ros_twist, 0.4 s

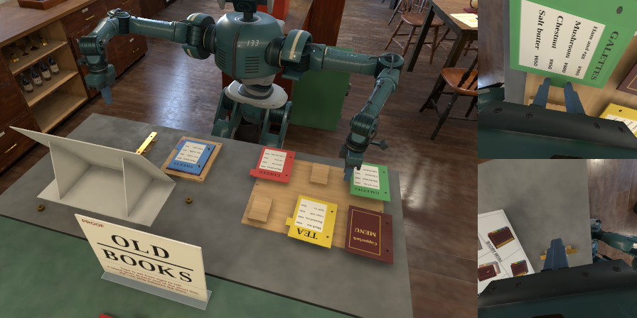R 467 -370 173, -1 0 -100, -99 -14 1, 0. L 325 515 36, 0 0 -100, 98 18 0, 29. Base. Camera 1203 509 820, -67 -31 -67, -42 91 1

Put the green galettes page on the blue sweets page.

right_twist: {linear: {x: 0.000, y: 0.000, z: 0.000}, angular: {x: 0.00, y: 0.00, z: 0.00}}
right_gripper: {position: 0.000}
left_twist: {linear: {x: 0.041, y: -0.169, z: 0.038}, angular: {x: 0.00, y: 0.00, z: 0.00}}
left_gripper: {position: 0.000}
cmd_vel: {linear: {x: 0.000, y: 0.000}, angular: {z: 0.000}}
